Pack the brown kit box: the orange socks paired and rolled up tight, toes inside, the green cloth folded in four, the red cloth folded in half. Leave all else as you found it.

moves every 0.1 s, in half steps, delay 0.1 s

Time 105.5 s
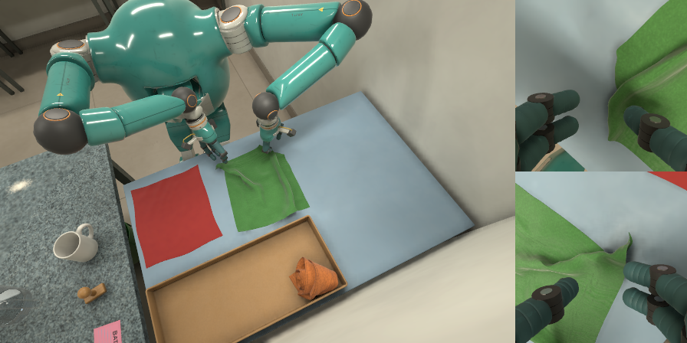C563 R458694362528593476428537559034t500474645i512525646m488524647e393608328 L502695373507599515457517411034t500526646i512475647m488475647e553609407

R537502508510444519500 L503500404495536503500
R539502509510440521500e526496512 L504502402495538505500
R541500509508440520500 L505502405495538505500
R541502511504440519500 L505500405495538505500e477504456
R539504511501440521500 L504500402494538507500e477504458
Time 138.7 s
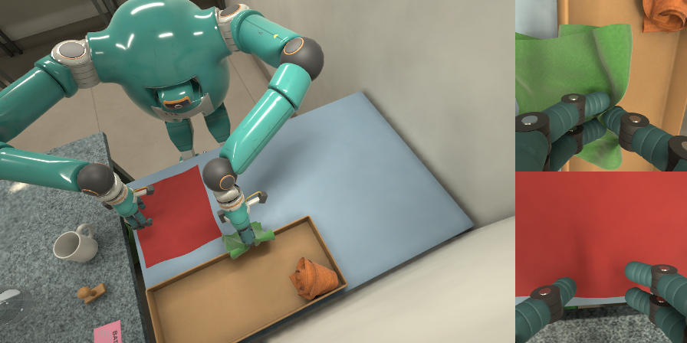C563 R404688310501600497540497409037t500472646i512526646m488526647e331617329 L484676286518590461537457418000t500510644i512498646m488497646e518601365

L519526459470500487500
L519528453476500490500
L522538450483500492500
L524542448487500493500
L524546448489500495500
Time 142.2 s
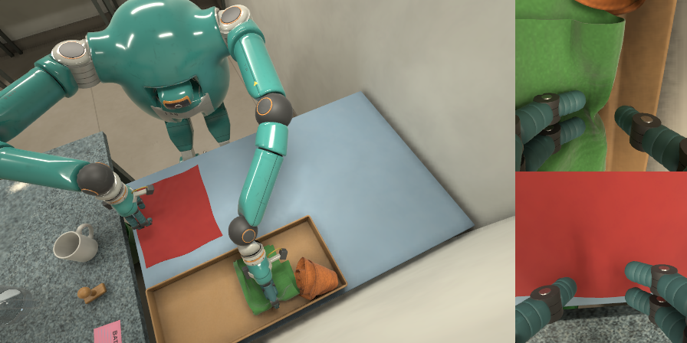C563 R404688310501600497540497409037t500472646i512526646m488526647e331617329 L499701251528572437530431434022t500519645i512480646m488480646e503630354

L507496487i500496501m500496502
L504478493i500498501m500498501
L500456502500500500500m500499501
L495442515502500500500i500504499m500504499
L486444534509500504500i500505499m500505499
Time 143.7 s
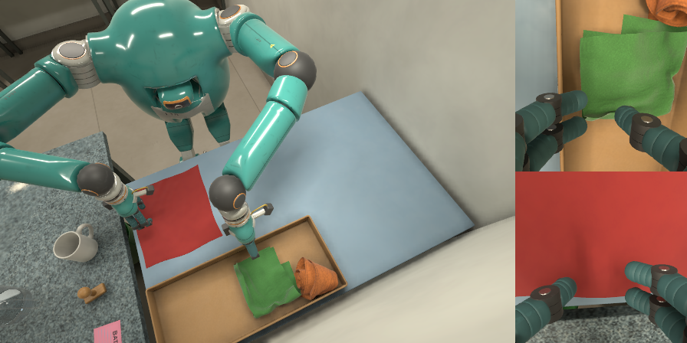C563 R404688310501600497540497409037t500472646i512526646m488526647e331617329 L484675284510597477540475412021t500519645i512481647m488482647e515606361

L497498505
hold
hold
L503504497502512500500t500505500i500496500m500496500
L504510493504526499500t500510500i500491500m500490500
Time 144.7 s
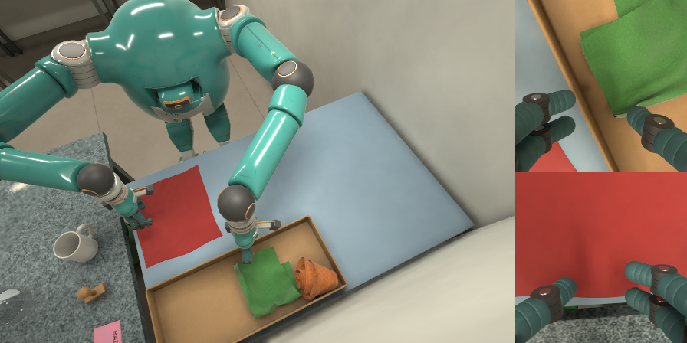C563 R404688310501600497540497409037t500472646i512526646m488526647e331617329 L484679283502599486493486401040t500529645i512472647m488472647e514611360

L505522485508566494500
L506520483506566493500
L508522483506566493500
L505522485506566491500
L505522487504566491500
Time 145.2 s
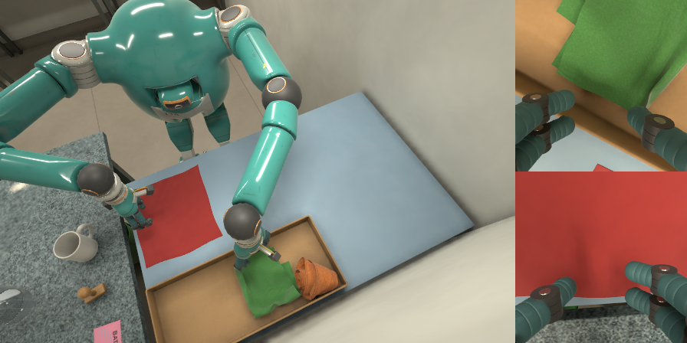C563 R404688310501600497540497409037t500472646i512526646m488526647e331617329 L486685279502600491436495423040t500529645i512472647m488472647e508618356

L505524487502560492500
L507528487502550492500
L504538493501532494500
L501542496500516498500
L500536500
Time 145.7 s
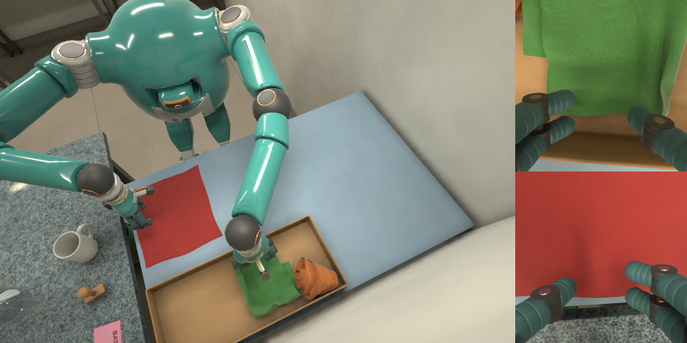C563 R404688310501600497540497409037t500472646i512526646m488526647e331617329 L488693276505600492409501458040t500529645i512472647m488472647e502625353

L500526500
L500512500
hold
hold
L500508498
L501516496498500500500
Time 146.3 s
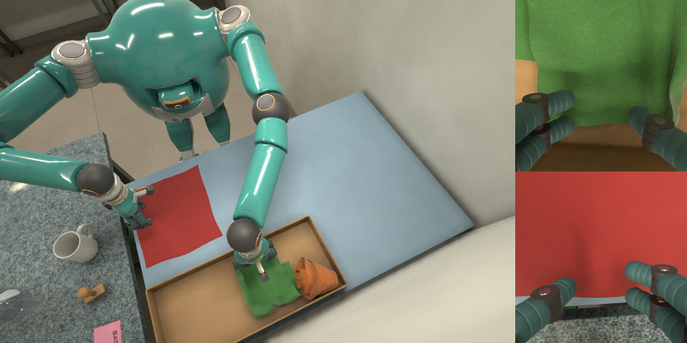C563 R404688310501600497540497409037t500472646i512526646m488526647e331617329 L488698276505600492409501459040t500529645i512472647m488472647e501628353

L501522496
L500524498
L500520498
L500512498
L500508500
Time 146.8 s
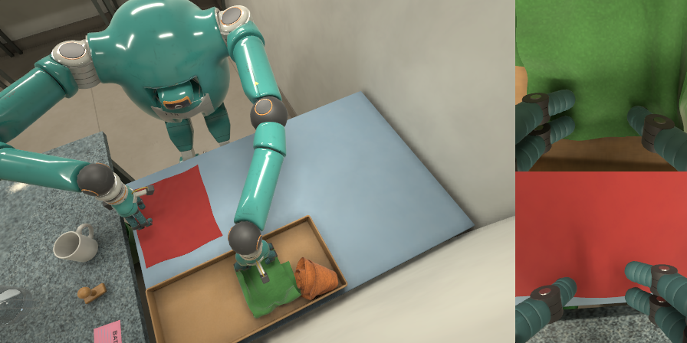C563 R404688310501600498540497409037t500472646i512526646m488526647e331617329 L488703275505599491409501459040t500529645i512472647m488472647e500631353

L500508500
hold
hold
hold
Lm500501500
L500508500
hold
Lt500500501
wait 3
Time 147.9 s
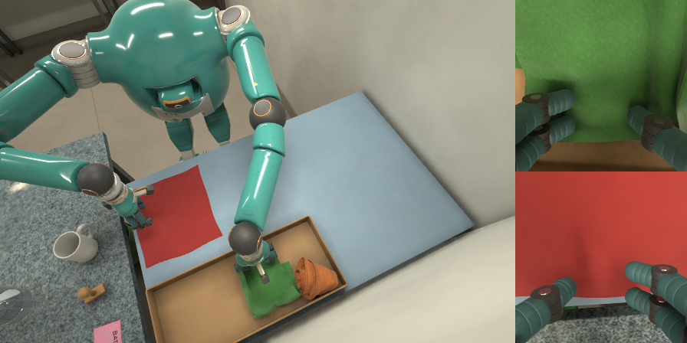C563 R404688310501600497540497409037t500472646i512526646m488526647e331617329 L488704275505599491409501459039t500529646i512472647m488472646e499632353

Lt500497500i500502500m500502500
Lt500495500i500505500m500505500
Lt500495500
Lt500495500i500505500
Lt500495500i500505500m500504500
Lt500495500i500505500m500504500
L502510502t500495500i500505500m500504500
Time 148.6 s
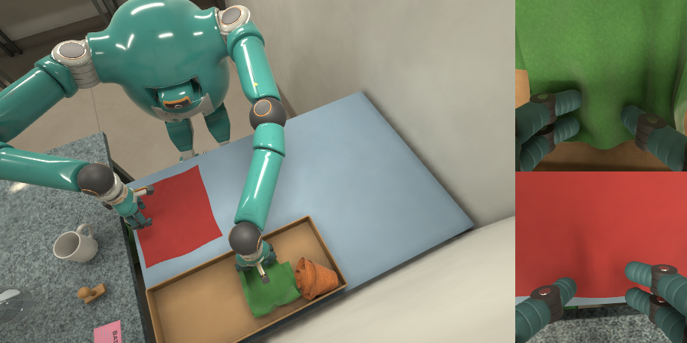C563 R404688310501600497540497409037t500472646i512526646m488526647e331617329 L488704275505599490409501459029t500523646i512478647m488476646e499632353

Lt500495500i500505500m500504501
Lt500495500i500505500m500504501
Lt500495500i500505500m500504500
Lt500495500i500505500m500505500
L498508500t500495500i500505500m500505500
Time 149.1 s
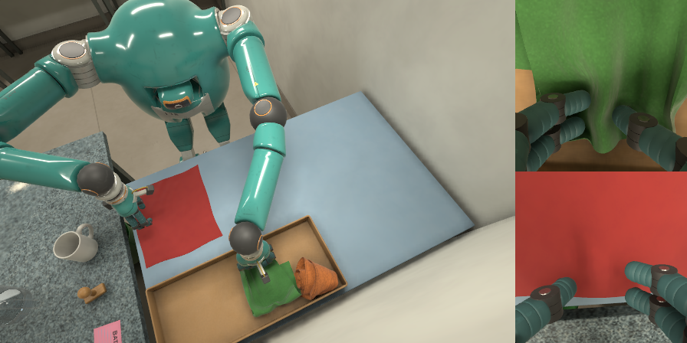C563 R404688310501600497540497409037t500472646i512526646m488526647e331617329 L488704275505599490409501459017t500517646i512485647m488480646e500632353

Lt500495500i500506500
Lt500495500i500506500m500504500
Lt500494499i500506499m500505500
Li500507499
L502510502t500499499i500507499m500505500
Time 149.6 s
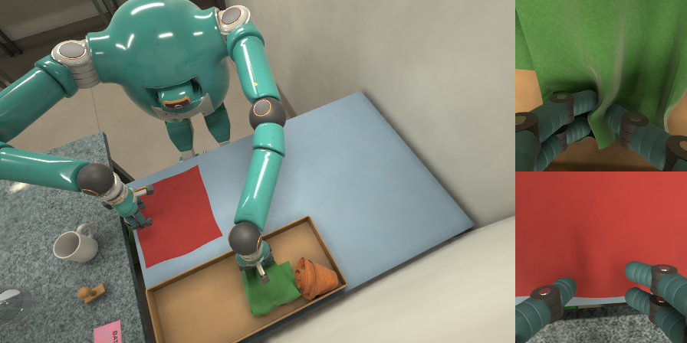C563 R404688310501600497540497409037t500472646i512526646m488526647e331617329 L488704275505599490409501459007t500511646i512490648m488485647e499632353

Li500502499m500505500
Lm500505500
Li500503499m500501500
L498508500t500493497i500508497m500504498
Lt500487494i500513495m500509496
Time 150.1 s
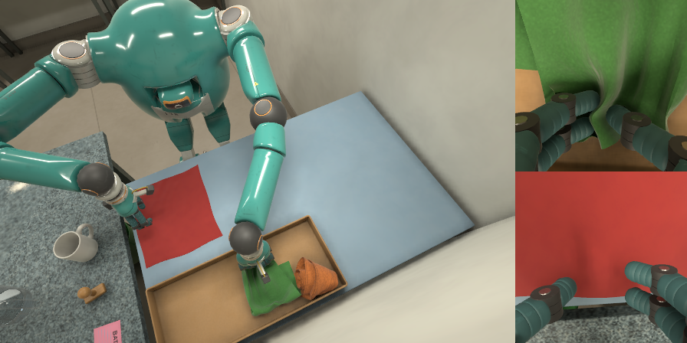C563 R404688310501600497540497409037t500472646i512526646m488526647e331617329 L488704275506599491409501459006t500513646i512491647m488488647e500632353

Lt500482492i500516493m500513495
hold
hold
L498508502
L500500500
L500496498500500500500
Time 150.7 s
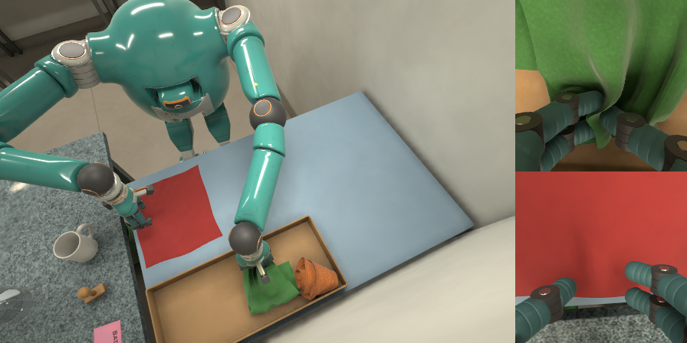C563 R404688310501600497540497409037t500472646i512526646m488526647e331617329 L488704275506599491409501459000t500507644i512494647m488492645e499632353

L503488497m500509496
L503474495498500500500
L508464492496500499500
L511464486494500499500
L514470483490500498500
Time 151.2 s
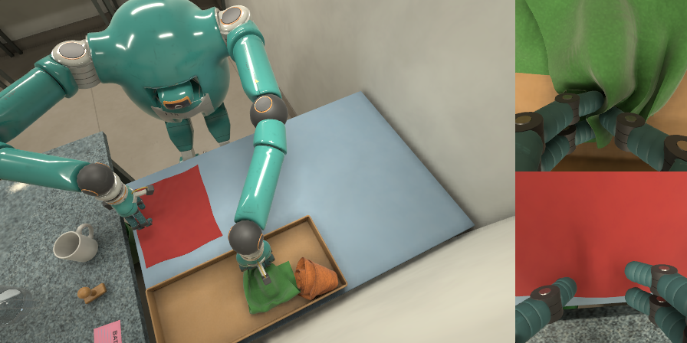C563 R404688310501600497540497409037t500472646i512526646m488526647e331617329 L489698273506599489409501459000t500507644i512494647m488492645e500629353

L517474481488500497500
L517476481490500498500
L514482485492500498500
L506490491495500497500
hold
